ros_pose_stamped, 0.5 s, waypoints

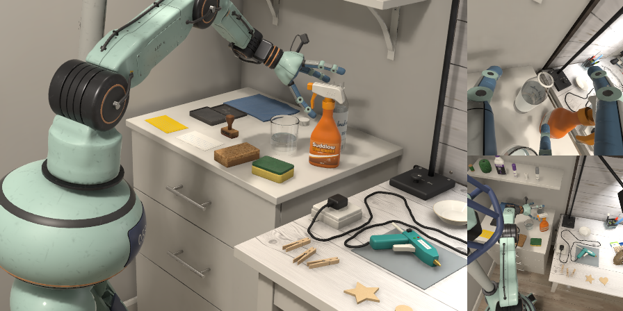R 471 595 181, 88 -4 -47, -4 -100 1, 142, tips 0 -82 146, 71 41 147, -70 41 147. Camera 348 -1417 870, -6 91 -41, 100 7 2
pose: {position: {x: 0.4705, y: 0.5950, z: 0.1812}, orientation: {x: 0.857, y: -0.012, z: 0.515, w: 0.016}}
gripper: {position: 0.1421}
thumb: {thumb_x: 0.0000, thumb_y: -0.0822, thumb_z: 0.1465}
index: {index_x: 0.0708, index_y: 0.0409, index_z: 0.1470}
middle: {middle_x: -0.0704, middle_y: 0.0413, middle_z: 0.1472}

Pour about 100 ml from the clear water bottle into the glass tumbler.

pose: {position: {x: 0.4037, y: 0.5965, z: 0.2461}, orientation: {x: 0.858, y: -0.014, z: 0.514, w: 0.019}}
thumb: {thumb_x: 0.0000, thumb_y: -0.0829, thumb_z: 0.1466}
index: {index_x: 0.0710, index_y: 0.0408, index_z: 0.1470}
middle: {middle_x: -0.0707, middle_y: 0.0414, middle_z: 0.1470}
